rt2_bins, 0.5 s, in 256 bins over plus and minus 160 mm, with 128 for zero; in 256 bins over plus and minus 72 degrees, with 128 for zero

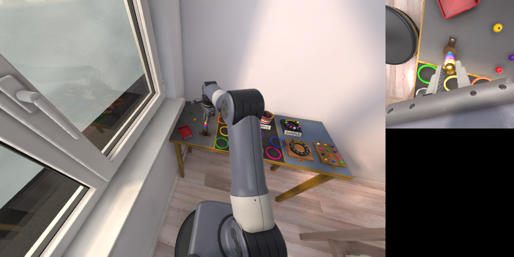R 611 211 148, -1 -1 -100, 85 52 -1, 25. Camera 18 171 733, 64 14 -75, 22 -98 0

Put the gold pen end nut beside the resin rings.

0 128 128 128 128 127 23 198
